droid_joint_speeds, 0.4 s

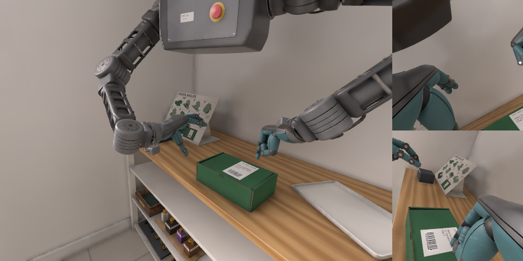R joints -49 84 -68 126 66 46 -44, -51 -214 949, 2 35 -94, 74 62 25, 0, tips 21 44 80, 17 48 124, 7 44 74, -10 41 66. L joints -41 21 -92 79 51 98 -65, -106 -9 974, 74 -19 -64, -63 12 -77, 96, tips 15 12 123, 23 -106 124, 6 -106 126, -10 -40 66. Torso joints 615. Base. Camera -604 -367 1185, 78 55 -29, 58 -81 3

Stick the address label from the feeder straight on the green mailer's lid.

[-0.10, 0.38, -0.10, 0.08, -0.13, 0.34, 0.18, 1.00, 0.000, 0.000, 0.000, 0.000, 0.000, 0.000, 0.000, 0.000, 0.000, 0.000, 0.000, 0.000, 0.00, 0.00, 0.00, 0.00, 0.00, 0.00, 0.00, 0.00, 0.000, 0.000, 0.000, 0.000, 0.000, 0.000, 0.000, 0.000, 0.000, 0.000, 0.000, 0.000, 0.000, 0.000, 0.000, 0.000]
